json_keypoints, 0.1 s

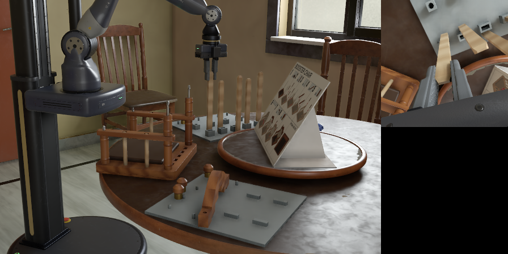R 528 150 230, 0 -1 -100, 62 78 0, 19. Base. Camera 1131 -1525 535, -36 89 -27, 93 38 1
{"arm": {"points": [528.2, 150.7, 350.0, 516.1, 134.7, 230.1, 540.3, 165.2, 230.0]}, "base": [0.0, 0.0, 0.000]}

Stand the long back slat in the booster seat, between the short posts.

{"arm": {"points": [528.6, 150.7, 364.2, 522.3, 142.0, 244.3, 535.0, 158.0, 244.2]}, "base": [0.1, 0.2, 0.000]}
